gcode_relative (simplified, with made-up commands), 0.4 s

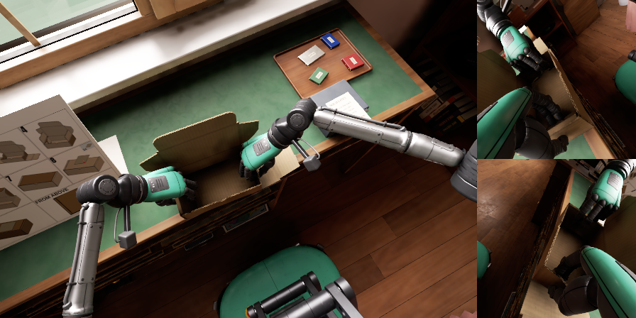R 438 -74 806, -11 2 -99, 16 99 1, 0, tips 17 45 121, 22 57 122, 8 57 119, -7 28 80, -26 58 109. L 467 137 825, 0 0 -100, 6 100 0, 23, tips 15 -30 123, 24 -67 125, 6 -68 125, -10 -41 63, -22 -39 57. Base. Camera 256 43 1476, 34 -12 -93, -45 -89 -5

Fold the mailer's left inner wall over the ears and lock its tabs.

T1 G91 G1 X0.0 Y0.0 Z0.0 A0.0 B0.0 C0.0 S0.4
T1 M100 (ring) -1.7 0.7 1.9
T1 M100 (little) -0.6 -2.0 0.5
T2 G91 G1 X0.0 Y0.0 Z0.0 A0.0 B0.0 C0.0 S2.8
T2 M100 (thumb) 1.0 -6.4 -1.7
T2 M100 (index) 0.5 3.6 -0.2
T2 M100 (middle) 0.1 3.8 -1.1
T2 M100 (ring) 0.1 0.4 -1.6
T2 M100 (little) 0.8 0.0 -1.0
M100 (base) -0.3 -0.1 0.0
